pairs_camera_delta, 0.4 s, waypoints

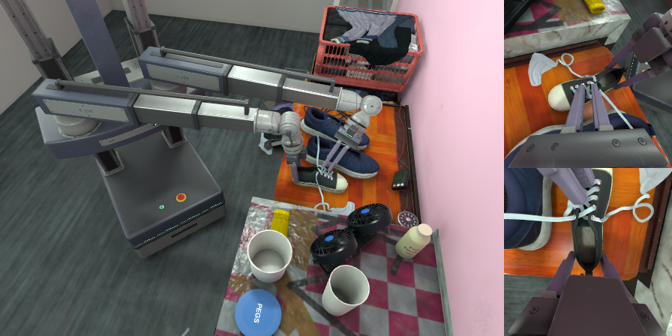R 163 20 1089, 21 63 75, -25 77 -58, 49. L 261 -6 1044, -48 80 35, -82 -55 13, 12. Camera 912, -1 -61 -80

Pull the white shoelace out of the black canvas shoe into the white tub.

R: position x=+0 y=+1 z=+0 rotation rx=+0.0 ry=+0.0 rz=+0.2 grip=-8 | L: position x=-4 y=+13 z=+8 rotation rx=+5.7 ry=+1.0 rz=-2.6
